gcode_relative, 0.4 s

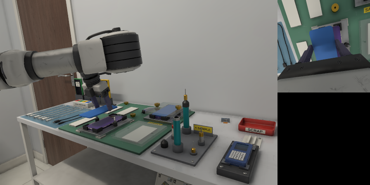R 674 -26 937, 31 -4 -95, -15 -99 -1, 74. Base. Camera 11 -576 1169, 86 47 -21, 46 -88 -8

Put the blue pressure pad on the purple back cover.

G91 G1 X-1.9 Y-25.6 Z-21.3 A-0.2 B-0.5 C-0.6 S64.2
